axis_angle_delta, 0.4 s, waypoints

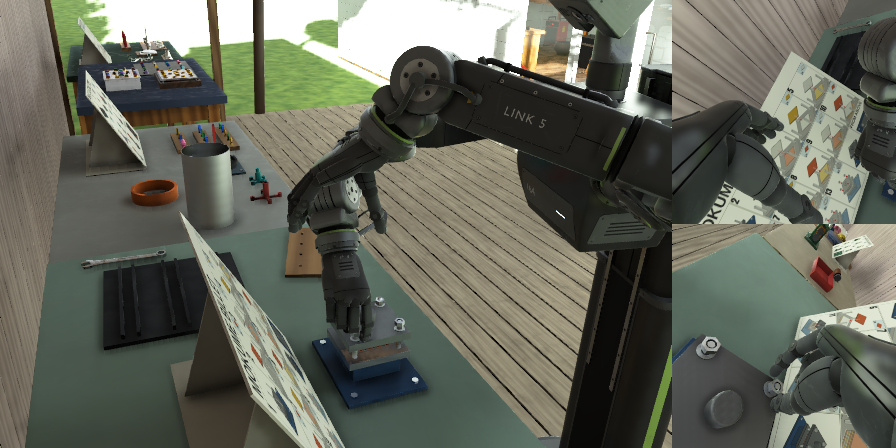R 504 197 102, 0 0 -100, -9 100 0, 7, tips 5 27 106, 22 53 106, 5 38 63, -8 34 57, -18 34 51. L 538 272 312, 0 0 -100, -94 34 0, 81, tips 13 10 103, 18 -89 104, 3 -90 105, -11 -90 102, -24 -88 86. Base. Camera 641 926 619, -13 -90 -42, -99 15 0

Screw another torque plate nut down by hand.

right position: 0.0 0.0 0.0; gripper: 0.1; thumb: 0.4 1.2 -0.1; index: -0.2 -1.1 -0.2; middle: 0.0 0.0 0.0; ring: 0.0 0.0 -0.1; little: 0.0 0.0 0.0
left position: 0.0 0.0 0.0
base: 0.0 0.0 0.0
